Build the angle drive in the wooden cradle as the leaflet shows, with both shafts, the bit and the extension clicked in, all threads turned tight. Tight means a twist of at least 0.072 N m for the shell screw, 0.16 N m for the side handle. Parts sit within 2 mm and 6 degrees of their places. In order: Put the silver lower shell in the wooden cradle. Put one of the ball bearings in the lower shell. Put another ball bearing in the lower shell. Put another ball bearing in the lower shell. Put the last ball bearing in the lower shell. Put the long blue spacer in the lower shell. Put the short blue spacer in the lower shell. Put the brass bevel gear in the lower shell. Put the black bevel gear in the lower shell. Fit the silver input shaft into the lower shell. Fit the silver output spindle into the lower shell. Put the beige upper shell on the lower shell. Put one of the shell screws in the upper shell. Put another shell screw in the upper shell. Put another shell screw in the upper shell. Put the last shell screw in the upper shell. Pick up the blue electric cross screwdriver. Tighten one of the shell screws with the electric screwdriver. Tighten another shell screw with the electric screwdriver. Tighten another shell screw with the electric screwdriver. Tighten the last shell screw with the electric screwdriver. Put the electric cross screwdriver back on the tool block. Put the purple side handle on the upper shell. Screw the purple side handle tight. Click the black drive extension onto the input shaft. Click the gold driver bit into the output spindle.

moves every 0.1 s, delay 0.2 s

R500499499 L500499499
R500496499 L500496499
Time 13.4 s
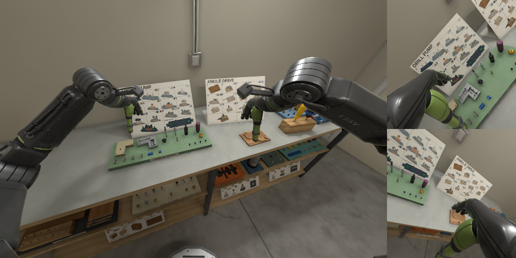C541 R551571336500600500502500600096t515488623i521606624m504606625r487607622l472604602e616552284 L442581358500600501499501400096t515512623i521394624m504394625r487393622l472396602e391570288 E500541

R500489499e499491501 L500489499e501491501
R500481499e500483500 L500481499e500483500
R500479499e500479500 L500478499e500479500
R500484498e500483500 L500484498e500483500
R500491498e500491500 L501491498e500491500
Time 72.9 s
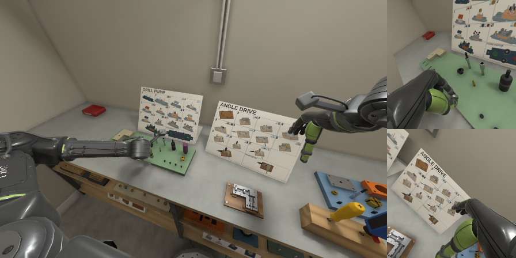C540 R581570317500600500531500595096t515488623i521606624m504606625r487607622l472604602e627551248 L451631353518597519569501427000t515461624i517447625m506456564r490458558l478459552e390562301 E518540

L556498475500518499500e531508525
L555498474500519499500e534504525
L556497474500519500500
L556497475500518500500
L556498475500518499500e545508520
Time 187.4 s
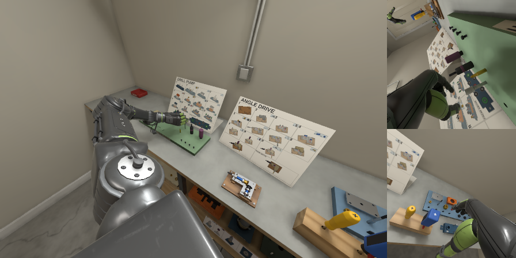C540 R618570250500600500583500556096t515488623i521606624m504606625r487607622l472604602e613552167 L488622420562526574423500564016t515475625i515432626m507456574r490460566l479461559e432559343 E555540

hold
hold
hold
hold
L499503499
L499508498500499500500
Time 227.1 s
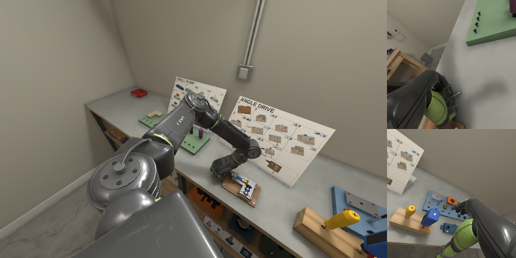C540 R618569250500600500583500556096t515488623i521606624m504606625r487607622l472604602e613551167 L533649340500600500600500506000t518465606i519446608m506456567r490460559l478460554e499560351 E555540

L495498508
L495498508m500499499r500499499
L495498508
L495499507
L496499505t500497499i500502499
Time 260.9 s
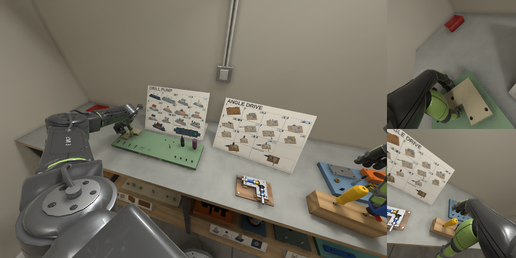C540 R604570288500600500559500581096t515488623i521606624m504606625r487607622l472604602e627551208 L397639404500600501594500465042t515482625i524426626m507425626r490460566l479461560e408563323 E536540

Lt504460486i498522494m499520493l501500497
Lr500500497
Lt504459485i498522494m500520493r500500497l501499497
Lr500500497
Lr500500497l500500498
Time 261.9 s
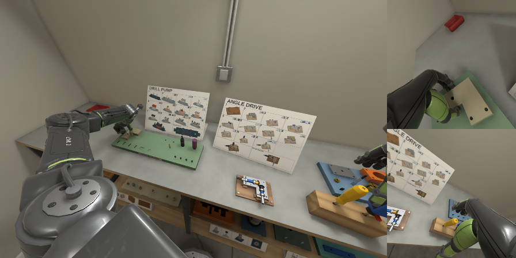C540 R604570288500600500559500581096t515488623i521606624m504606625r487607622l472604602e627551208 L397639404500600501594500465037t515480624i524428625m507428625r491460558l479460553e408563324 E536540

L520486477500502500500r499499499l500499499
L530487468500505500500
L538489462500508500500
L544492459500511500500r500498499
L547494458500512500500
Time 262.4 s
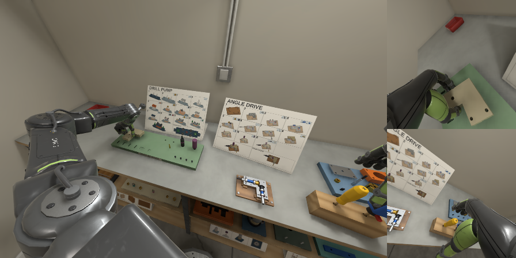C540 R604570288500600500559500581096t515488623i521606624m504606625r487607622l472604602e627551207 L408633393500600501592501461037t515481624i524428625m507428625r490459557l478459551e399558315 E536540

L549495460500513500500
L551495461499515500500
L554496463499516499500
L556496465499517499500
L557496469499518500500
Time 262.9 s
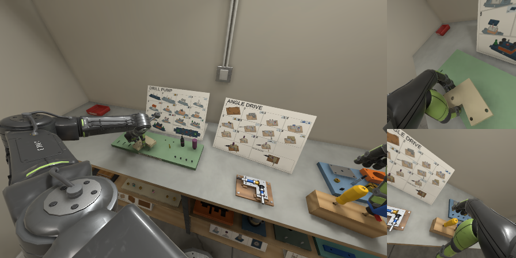C540 R604570288500600500559500581096t515488623i521606624m504606625r487607622l472604602e627551208 L430631375499600501581502442037t515481624i524428625m507428625r490457556l478459551e396556312 E536540

L558496472499518500500
L559497475500518499500e523511524
L561497477500519499500
L561495481500520500500
L561496482499519500500
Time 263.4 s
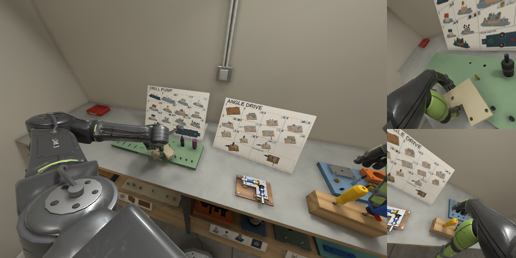C540 R604570288500600500559500581096t515488623i521606624m504606625r487607622l472604602e627551208 L461630358500600501559501419037t515481624i524428625m507428625r490457556l478459551e404560320 E536540

L562496482499519500500
L562496483500519499500e546511524
L562496484500519499500e549509521
L562496483500519500500t506459484m498520492e551506519
L561496483500518500500
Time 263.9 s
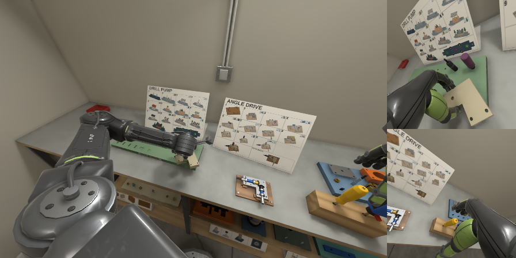C540 R604570288500600500559500581096t515488623i521606624m504606625r487607622l472604602e627551208 L493628349500600501527501404037t515481624i524428625m507428625r490457556l478459551e425568334 E536540

L561496481499517499500
L560496480499515499500
L559496479500515499500e553503503
L559496478500514499500e553500500
L559497477500513499500e554502495
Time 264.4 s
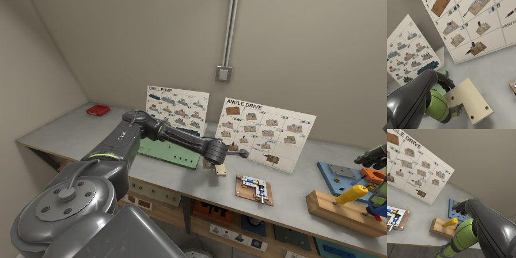C540 R604570288500600500559500581096t515488623i521606624m504606625r487607622l472604602e627551208 L529627338499600500492500400037t516480624i524428625m506428625r490457556l478459551e459572341 E536540

L558499476500512500500t503460485e553503491
L555501477500510499500e549503488
L547503479500506499500e544503486
L537506483
L523508489500501499500
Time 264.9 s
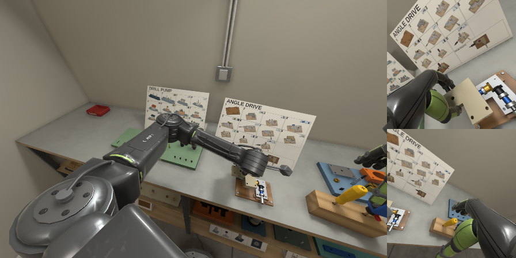C540 R604570288500600500559500581096t515488623i521606624m504606625r487607622l472604602e626551208 L560627326499600500471500404037t516480624i524428625m506428625r490457556l478459551e486573336 E536540

L511508494
L503505498
hold
hold
hold
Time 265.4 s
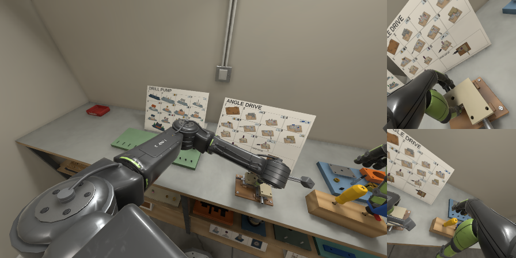C540 R604570288500600500559500581096t515488623i521606624m504606625r487607622l472604602e626551208 L569631322499600500469500405037t516480624i524428625m506428625r490457556l478459551e492576333 E536540

hold
Lt502460485m500519493
L498498500
L497498501
hold
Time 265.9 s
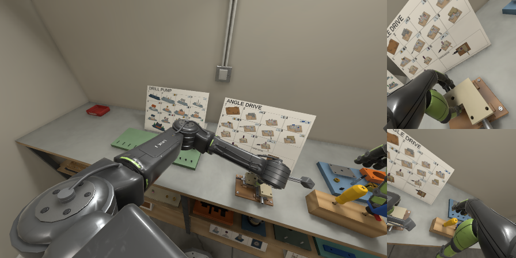C540 R604570288500600500559500581096t515488623i521606624m504606625r487607622l472604602e626551208 L569631322500600501469500405037t515480624i524428625m506428625r490457556l478459551e492576333 E536540

hold
hold
L498501503497500495500
L497503506495500492500
L496502505496500494500
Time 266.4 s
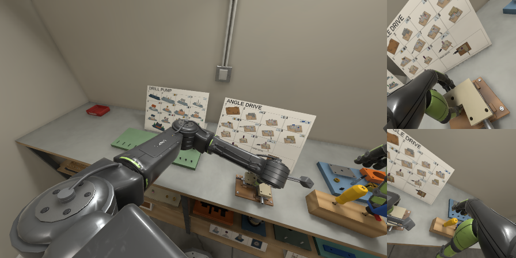C540 R604570288500600500559500581096t515488623i521606624m504606625r487607622l472604602e626551208 L569631323500600500469500405037t515480624i524428625m506428625r490457556l478459551e490576333 E536540

hold
hold
hold
hold
L498498500
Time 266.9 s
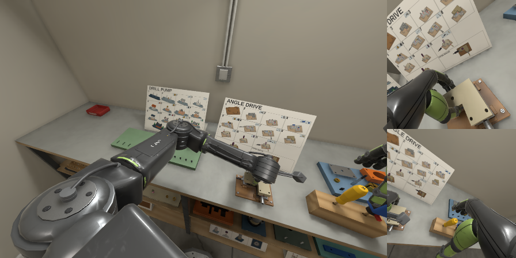C540 R604570288500600500559500581096t515488623i521606624m504606625r487607622l472604602e627551208 L569633324507600495469498405037t514480624i524428625m506428625r490457556l478459551e487578334 E536540

L498499500
L499502500499499501500
L500504500499499502500
L500504499499500501500
L499503499
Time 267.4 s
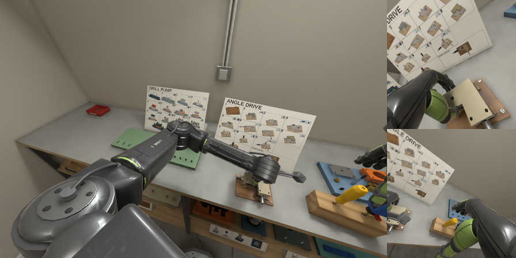C540 R604570288500600500559500581096t515488623i521606624m504606625r487607622l472604602e626551208 L569634324506600495470497405037t514480624i524428625m506428625r490457556l478459551e487578334 E536540

hold
hold
Lt505460485
hold
L499501499500500501500
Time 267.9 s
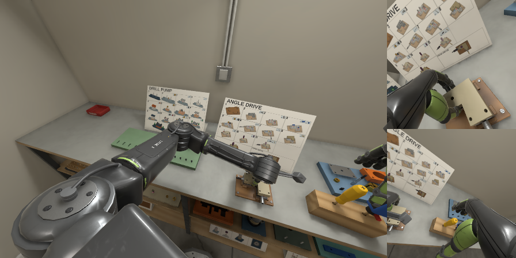C540 R604570288500600500559500581096t515488623i521606624m504606625r487607622l472604602e627551208 L569634324506600495470496405037t514480624i524428625m506428625r490457556l478459551e488579334 E536540

L499503499500500502500
L499504499501500502500
L499505499
L499505499500500501500
L499506499
L499507499
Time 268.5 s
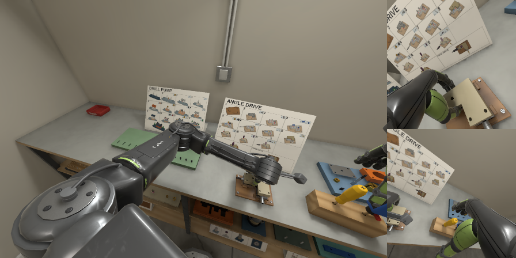C540 R604570288500600500559500581096t515488623i521606624m504606625r487607622l472604602e627551208 L569635324504600496470497405037t514481624i524428625m506428625r490457556l478459551e489578334 E536540

L499508499
L498509499t507459485
L498510499
Lt505459485i498520494m499520492
L499511499
hold
L499506499
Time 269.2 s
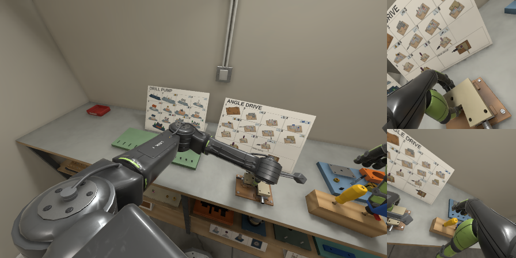C540 R604570288500600500559500581096t515488623i521606624m504606625r487607622l472604602e627551209 L570635325504600496470497405037t513481624i524429625m506429625r490457556l478459551e490579334 E536540

Lm500518494
L498501499
L498496499e501495501
L498493500496500497500
L498490501491499491500
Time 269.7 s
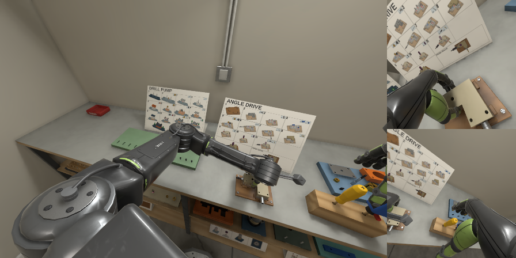C540 R604570288500600500559500581096t515488623i521606624m504606625r487607622l472604602e627551208 L569636324503600496470497405037t514482624i524429625m507429625r490457556l478459551e489579333 E536540

L498491501490499490500
L498494501494500494500
hold
L500498499500500499500
L500498499
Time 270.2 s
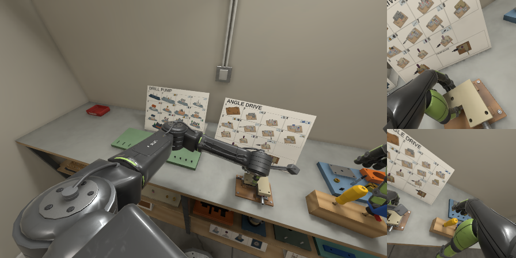C540 R604570288500600500559500581096t515488623i521606624m504606625r487607622l472604602e627551208 L569634324513598485470489405037t513481624i524429625m507429625r490457556l478459551e483580335 E536540

hold
L500497499503499502500
L500497497508498507500
L501499497509498508500
L500501498
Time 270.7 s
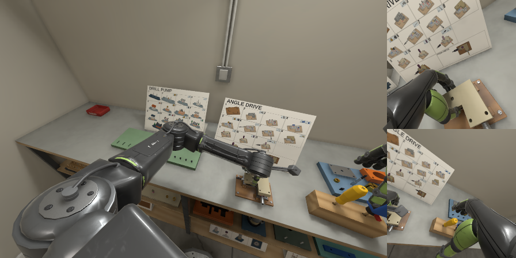C540 R604570288500600500559500581096t515488623i521606624m504606625r487607622l472604602e627551208 L569634324511599488471492405037t513481624i524429625m507428625r490457556l478459551e484580335 E536540

L498502500t507459485m498520493
L497502500500500500500
L498501500
hold
hold
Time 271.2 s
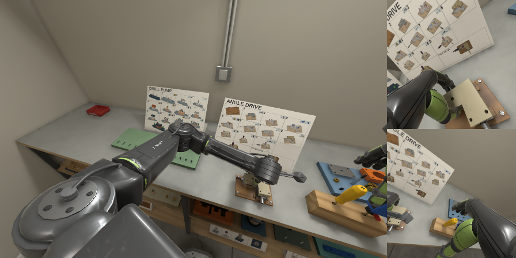C540 R604570288500600500559500581096t515488623i521606624m504606625r487607622l472604602e627551208 L569635324506600495473497404037t514482624i524429625m506429625r490457556l478459551e489579334 E536540

L499502500500501501500
L498503501500503501500
L499503501
L499504500
L499504501500500501500
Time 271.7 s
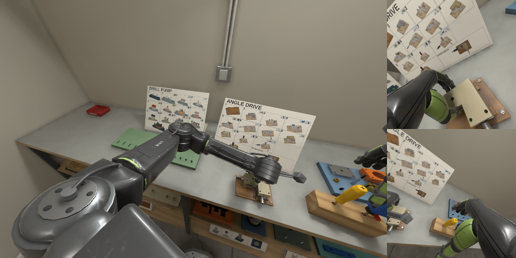C540 R604570288500600500559500581096t515488623i521606624m504606625r487607622l472604602e627551208 L569635324505600495470496405037t514482624i524429625m506429625r490457556l478459551e489579334 E536540

hold
L498504501
L497505500
hold
L498505499
L498506499
L498508500e502501499
L498509500
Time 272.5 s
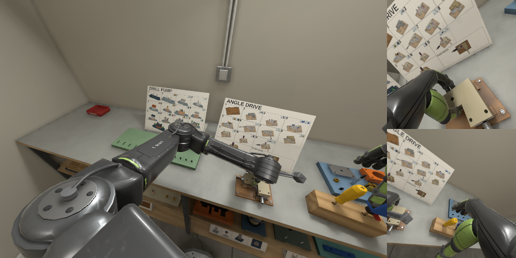C540 R604570288500600500559500581096t515488623i521606624m504606625r487607622l472604602e627551209 L569635325504600495470496405037t514482624i524429625m506429625r490457556l478459551e489579334 E536540

L498509500
hold
hold
hold
L498505500
L498500500
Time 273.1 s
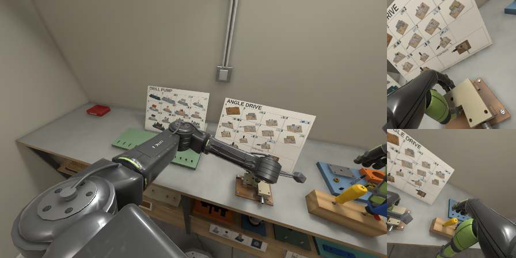C540 R604570288500600500559500581096t515488623i521606624m504606625r487607622l472604602e627551209 L570635325505600495470496405037t514482624i524430625m506430625r490457556l478459551e489578334 E536540

L498496500501500502500
L498492499502500503500
L498492499
L499494499501500501500t504458484i498520494
hold
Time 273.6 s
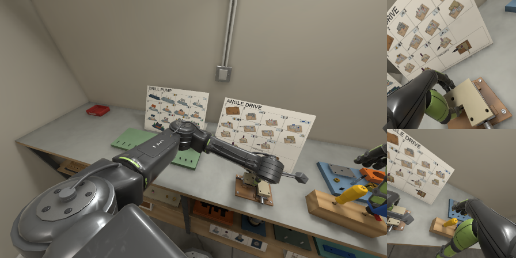C540 R604570288500600500559500581096t515488623i521606624m504606625r487607622l472604602e626551208 L569633324501600496470497405038t515482624i524429625m506429625r490457556l478459551e490577333 E536540

hold
L498500500498501497500
L498502500497502495500
L498503501
L499502500
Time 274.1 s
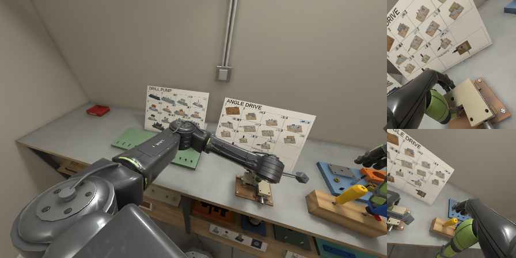C540 R604570288500600500559500581096t515488623i521606624m504606625r487607622l472604602e626551208 L569634324504600494469496405037t515482624i524429625m506429625r490457556l478459551e488578334 E536540

L499501499
hold
hold
Lt504459485m500519492
hold
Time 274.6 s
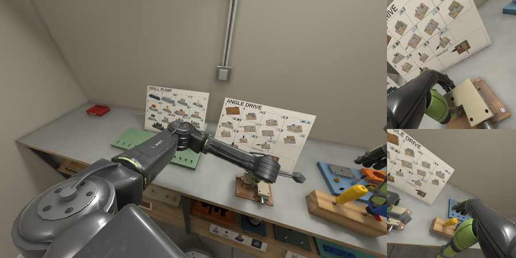C540 R604570288500600500559500581096t515488623i521606624m504606625r487607622l472604602e626551208 L569635324504600494468496405037t514482624i524429625m506429625r490457556l478459551e488578334 E536540

L499499500
L499500500
L499501500
L500500500
L499499500
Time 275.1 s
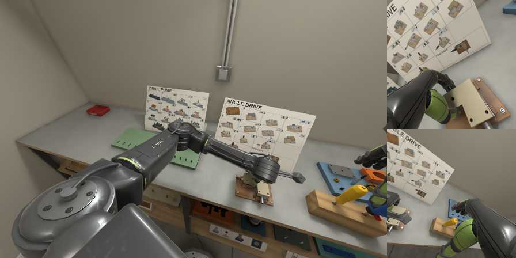C540 R604570288500600500559500581096t515488623i521606624m504606625r487607622l472604602e626551208 L569635324504600494468496405037t514482624i524429625m507429625r490457556l478459551e488579334 E536540

L498499501
L498500501
L497500500
hold
L498500499
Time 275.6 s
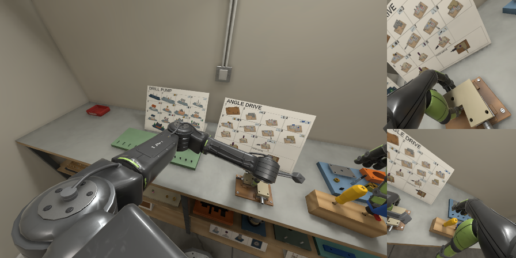C540 R604570288500600500559500581096t515488623i521606624m504606625r487607622l472604602e626551208 L569636325504600494468496405037t514482624i524429625m507429625r490457556l478459551e488579334 E536540

L499500499
L499501500
L499501500
L499502500
hold
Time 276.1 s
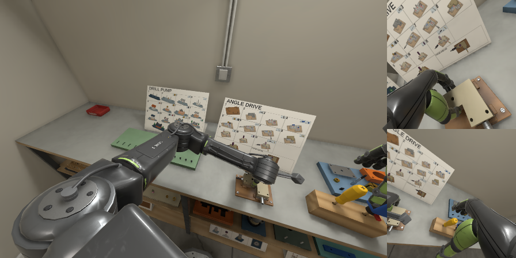C540 R604570288500600500559500581096t515488623i521606624m504606625r487607622l472604602e626551208 L569636324504600494469496405037t514482624i524429625m507429625r490457556l478459551e488579334 E536540

hold
L499502500500500500500t503468491i498515496m499514495
Lt501489498i499505499m500505499
Lt500501500i500499500m500499500
Lt500502500i500497500m500497500
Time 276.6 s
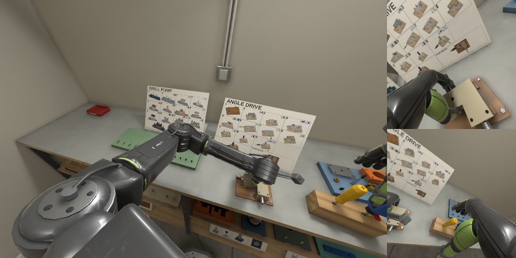C540 R604570288500600500559500581096t515488623i521606624m504606625r487607622l472604602e627551208 L569637325505600495469496405038t514482624i524429625m507429624r490457556l478459551e488580334 E536540

Lt500504500i500495500m500495500
L498500500t501507499i500489500m500489500r500502504l500500503
Lt501505500i500493501m500492501r500501504l500501503
Lt501501500i500496500r500502507l501502506
L499498500t500498500
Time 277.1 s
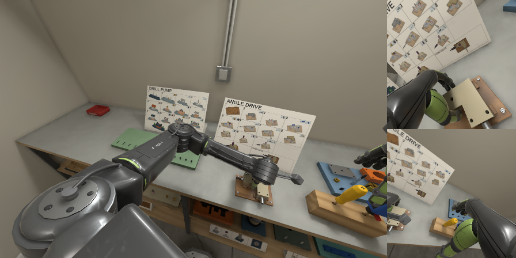C540 R604570288500600500559500581096t515488623i521606624m504606625r487607622l472604602e626551208 L569637324504600494469496405054t515489624i524420625m507420625r490458558l478459553e488580333 E536540

L499494500r500499503l500500503
L499489500r500500502l500500502e501492502
L499483500r500500502e501489503
L498479499e501489503
L498480499r500501501l500500501
